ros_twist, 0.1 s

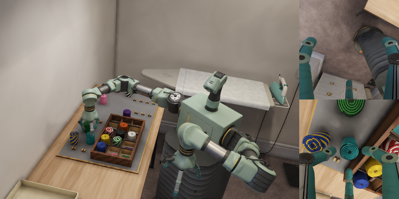R 417 -530 917, 0 0 -100, -61 79 0, 63, tips 0 -39 146, 34 20 147, -34 20 147. L 422 163 1126, 0 0 -100, 0 -100 0, 142, tips 0 82 147, 71 -41 147, -71 -41 147. Base. Camera 1119 604 2014, -61 -58 -54, -73 67 10

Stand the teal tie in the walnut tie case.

right_twist: {linear: {x: -0.009, y: 0.005, z: -0.085}, angular: {x: 0.00, y: 0.00, z: 0.00}}
right_gripper: {position: 0.063}
right_thumb: {thumb_x: 0.000, thumb_y: 0.000, thumb_z: 0.000}
right_index: {index_x: 0.000, index_y: 0.000, index_z: 0.000}
right_middle: {middle_x: 0.000, middle_y: 0.000, middle_z: 0.000}
left_twist: {linear: {x: 0.000, y: 0.000, z: 0.000}, angular: {x: 0.00, y: 0.00, z: 0.00}}
left_gripper: {position: 0.142}
left_thumb: {thumb_x: 0.000, thumb_y: 0.000, thumb_z: 0.000}
left_index: {index_x: 0.000, index_y: 0.000, index_z: 0.000}
left_middle: {middle_x: 0.000, middle_y: 0.000, middle_z: 0.000}
cmd_vel: {linear: {x: 0.000, y: 0.000}, angular: {z: 0.00}}
